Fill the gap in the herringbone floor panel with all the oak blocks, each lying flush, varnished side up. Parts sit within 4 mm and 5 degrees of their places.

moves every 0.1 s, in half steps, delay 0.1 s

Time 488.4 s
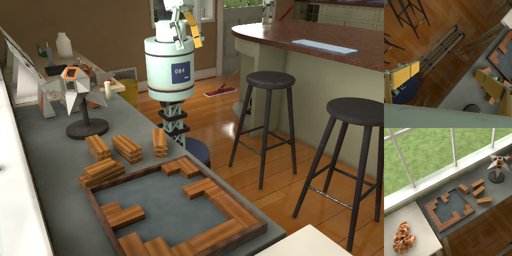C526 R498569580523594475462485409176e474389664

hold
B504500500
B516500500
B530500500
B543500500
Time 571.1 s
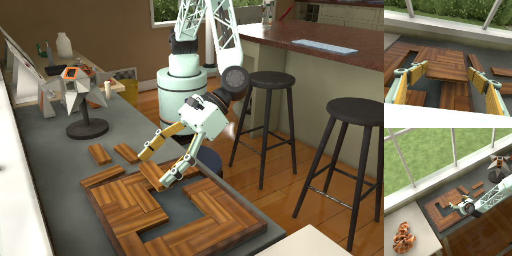C526 R473622438430558459448499586133e514492559

R573502428
R566502436
R556504444
R540508457496498502500
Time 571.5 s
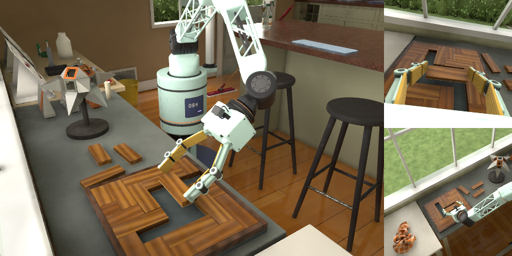C526 R489623423430558459448499586133e523505553

R526512472
R512512486
R502510497
R497508501
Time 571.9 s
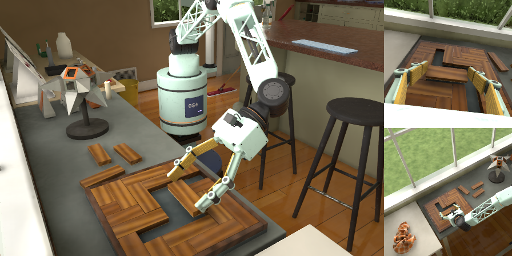C526 R494626418429557458448499586133e527514550

R499504502
R500502500501500498500
R500500500
hold
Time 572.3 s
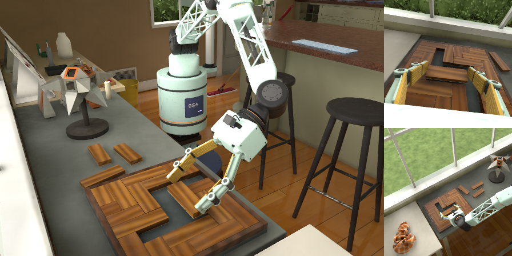C526 R494626418430557457448499585133e527513550

hold
hold
R500502500
R500506500
R500508500
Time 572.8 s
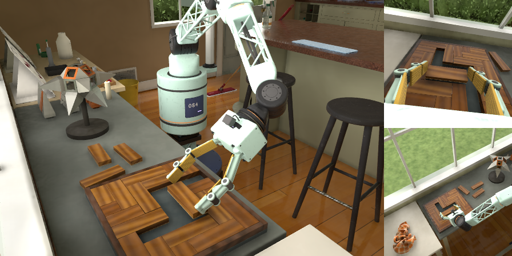C526 R494627418430558457448499585133e527513550

R500508500
R503508499
R504510498
R503510499
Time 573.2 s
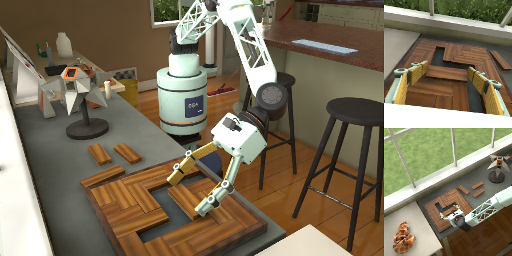C526 R494629418430558457448499585133e527515549

R503510499
R502508501
R500506500500500500510
R500504500500500500506
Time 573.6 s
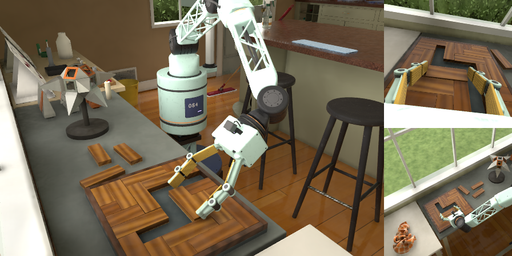C526 R495631418430557458448499585133e528516548

hold
R500500500
hold
hold
R495486504
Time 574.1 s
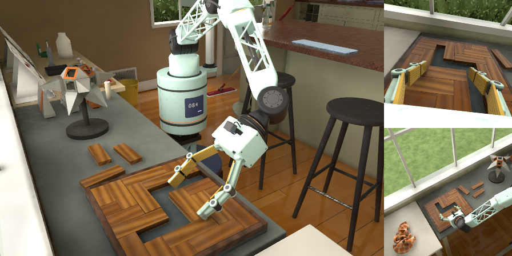C526 R495631418430557458448499585139e528517548

R485472509
R464466522498498499500
R445472533500496500460
R427480545500494500460
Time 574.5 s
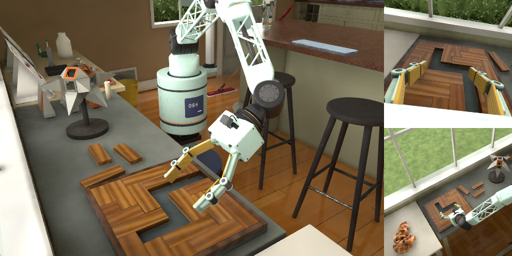C526 R491626420430557457447500585140e525510551

R419490550500494500460
R413494553500494500460
R412498554502496501460
R412500554503496499460
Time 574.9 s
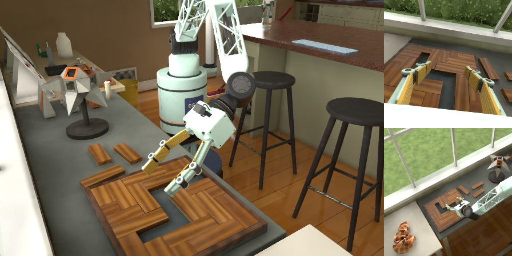C526 R474623431433556451442501581107e514496557

R414502554503496499472
R413502553502498501500
R414506551502496501500
R413506553502496501500
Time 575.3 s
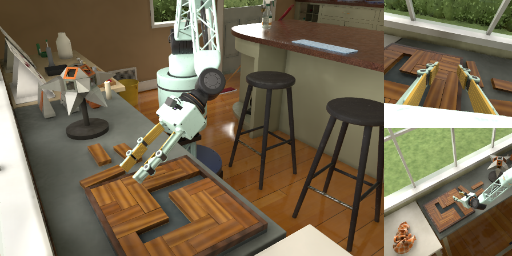C526 R455624443435555448438501578064e502486561

R417506553502496501500
R428508544502496501500
R440510537502498501500
R455512528
